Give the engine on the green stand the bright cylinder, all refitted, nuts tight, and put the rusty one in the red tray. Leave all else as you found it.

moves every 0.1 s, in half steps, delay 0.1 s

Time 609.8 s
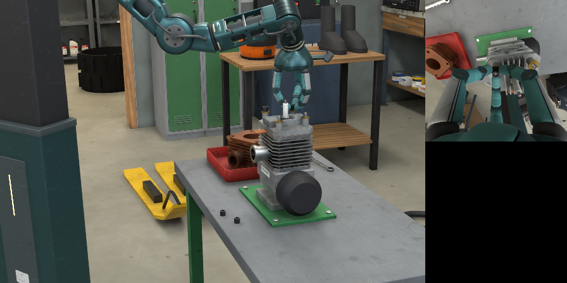C517 R547599651500600500470500405014t500483652i513508652m488507653e475550639

R501498502500438500500i499500500m501500500
R501498502502478499500t500504499i495497497m505497497
R500500500500496500500t500509496i489494493m511493492
Rt500511495i486492491m515491490
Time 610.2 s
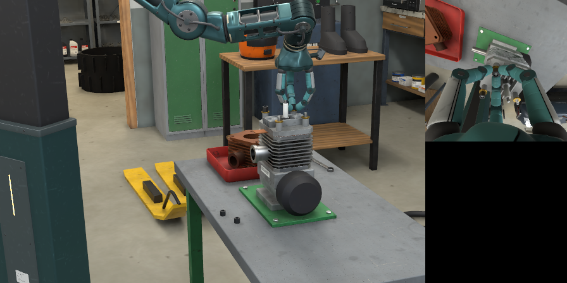C517 R547599651500600500508500400011t500485651i512507652m490506652e483541638

hold
hold
hold
hold
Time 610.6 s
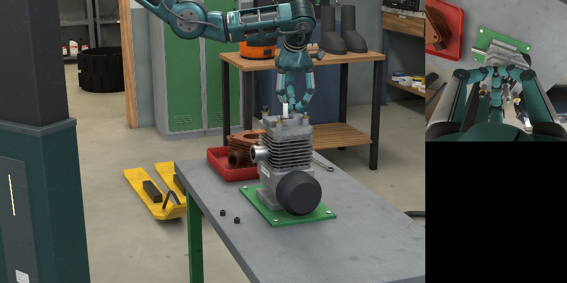C517 R547599651500600500508500400008t500486651i511506651m491505652e483541638

R501496502
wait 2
Rt500517491i476486483m524486482
R501496502500506500500t500528480i464479466m537479464
R501496502500534500500t500532475i460477458m540477456
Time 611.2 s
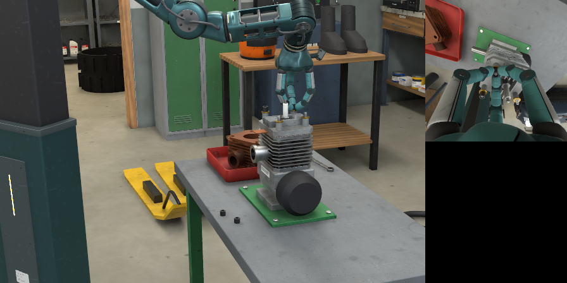C517 R547599651499600500507500400007t500487651i510506651m491505651e483541638

R501496502499564498500m540477456
R500496500501580497500
R500496500502582499500t500531477
R500496500502582499500
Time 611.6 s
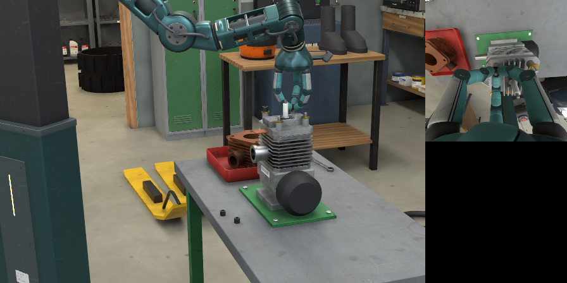C517 R547599651500600499461499408007t500488650i510506651m491505651e476548639

R500496500502582499500
R500496500502582499500
R500496500500576500500t500524483i467481470m534481469
R503496501501548497500t500509495i487493492m513492492
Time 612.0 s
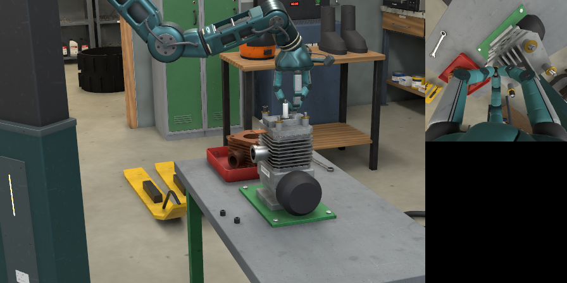C517 R547599651499600500415499447007t500488650i510506651m491505651e469555642

R503496501501518497500t500499500i501500500m499500500
Ri501501500
Rt500499500i501501500m499501500
Rt500498500i502501500m500500499
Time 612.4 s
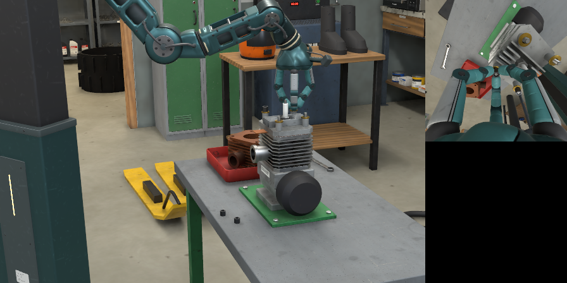C517 R548598651500600500408500460012t500486650i512507652m487507653e467556643

Rt500496500i503502500m499501499
Rt500498500
Rt500501500m499500499
Rt500501500
Rt500498501i502501500m496502500
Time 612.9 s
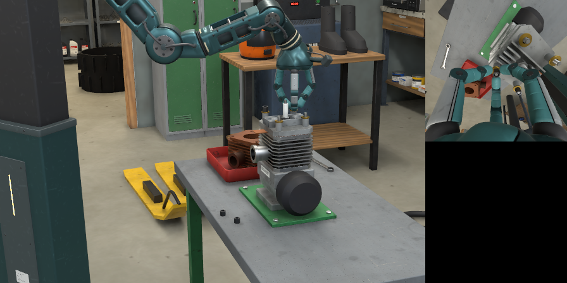C517 R548598651500600500408500460016t500484650i515509652m486508652e467556643

Rt500496502i503502501m496502501
R497500499500492500500t500496502
R497500499500454500500t500497501
R500500500501414502500m499501500
